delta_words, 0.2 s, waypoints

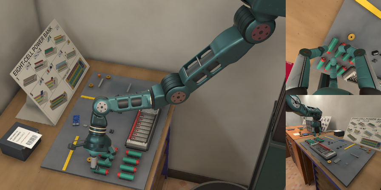R -163 1198 907, 1 100 0, 27 0 96, 33, tips 0 -25 152, 22 12 153, -22 13 153. Base. Camera 1267, 0 68 73, 100 0 0

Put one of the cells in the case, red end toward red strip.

R left 1 down 2 ccw 1 open 1t500499500i500500500m500500500 B500500500
